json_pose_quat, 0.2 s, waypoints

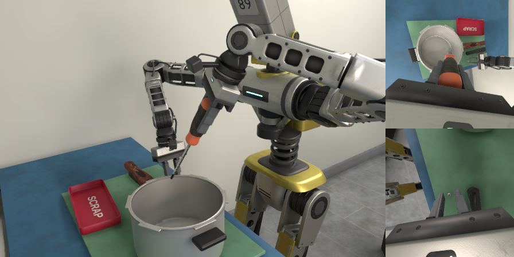R 336 -147 66, -1 26 -97, 100 3 0, 26. L 402 146 369, 28 -38 -88, -37 -89 27, 35. Base. Camera 766 728 611, -47 -81 -35, -86 52 -3
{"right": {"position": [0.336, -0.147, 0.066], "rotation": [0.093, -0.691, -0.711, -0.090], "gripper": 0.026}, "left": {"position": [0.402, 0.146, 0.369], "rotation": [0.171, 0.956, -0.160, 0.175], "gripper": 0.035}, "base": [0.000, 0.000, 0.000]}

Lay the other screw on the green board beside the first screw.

{"right": {"position": [0.355, -0.129, 0.110]}, "left": {"position": [0.402, 0.146, 0.370], "rotation": [0.172, 0.956, -0.160, 0.175], "gripper": 0.025}}
